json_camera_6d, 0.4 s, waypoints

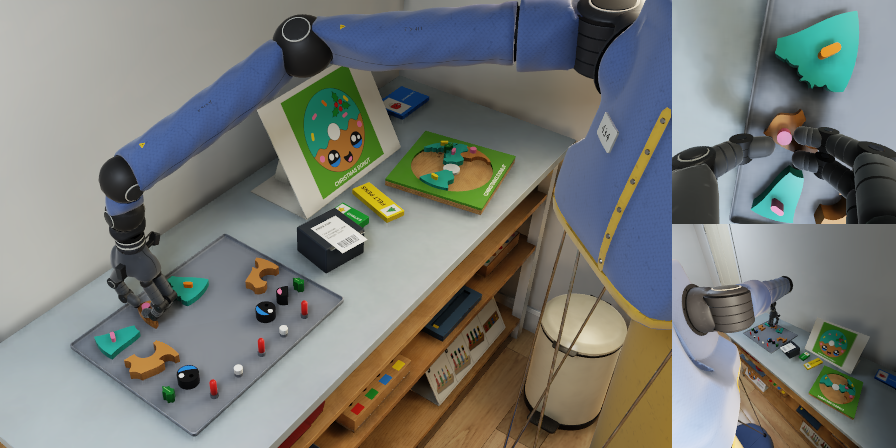R -417 183 1762, -1 78 62, 88 29 -36, 20, tips 0 -22 159, 15 20 160, -15 20 160. Camera 1276, 1 -78 -63
{"arm": {"position": [-0.417, 0.183, 1.762], "rotation": [0.467, -0.548, 0.694, 0.884, 0.294, -0.363], "gripper": 0.020, "thumb": [0.000, -0.022, 0.159], "index": [0.015, 0.020, 0.160], "middle": [-0.015, 0.020, 0.160]}}

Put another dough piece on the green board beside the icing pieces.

{"arm": {"position": [-0.417, 0.186, 1.765], "rotation": [0.468, -0.548, 0.694, 0.884, 0.296, -0.362], "gripper": 0.020, "thumb": [0.000, -0.022, 0.159], "index": [0.015, 0.020, 0.160], "middle": [-0.015, 0.021, 0.160]}}
